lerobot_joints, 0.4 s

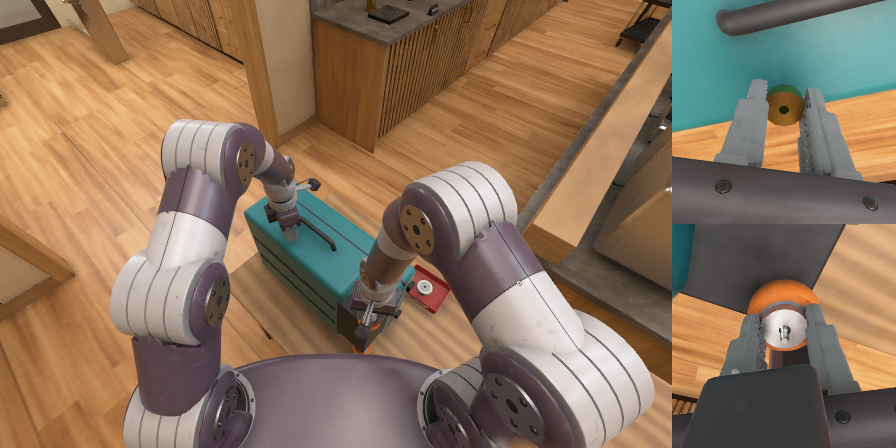R joints -26 2 60 108 0 11 36, 281 -81 317, -1 0 -100, -18 -98 0, 33. L joints -8 36 20 87 0 37 122, 490 127 368, 0 0 -100, -92 -40 0, 26. Torso joints 875. Base. Camera 16 0 1042, 60 0 -80, 0 -100 0
{"right_j1.pos": -26.0, "right_j2.pos": 2.2, "right_j3.pos": 59.8, "right_j4.pos": 107.6, "right_j5.pos": 0.1, "right_j6.pos": 10.7, "right_j7.pos": 36.0, "right_grip.pos": 35, "left_j1.pos": -8.3, "left_j2.pos": 35.5, "left_j3.pos": 20.4, "left_j4.pos": 87.2, "left_j5.pos": -0.2, "left_j6.pos": 37.0, "left_j7.pos": 122.2, "left_grip.pos": 28, "t1.pos": 875.3, "forward.pos": 0.0, "left.pos": 0.0, "turn_left.pos": 0.0}

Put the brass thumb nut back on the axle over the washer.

{"right_j1.pos": -25.8, "right_j2.pos": 1.9, "right_j3.pos": 59.7, "right_j4.pos": 107.8, "right_j5.pos": 0.1, "right_j6.pos": 10.8, "right_j7.pos": 35.8, "right_grip.pos": 49, "left_j1.pos": -8.3, "left_j2.pos": 35.5, "left_j3.pos": 20.4, "left_j4.pos": 87.3, "left_j5.pos": -0.2, "left_j6.pos": 37.0, "left_j7.pos": 122.2, "left_grip.pos": 0, "t1.pos": 875.2, "forward.pos": 0.0, "left.pos": 0.0, "turn_left.pos": 0.0}
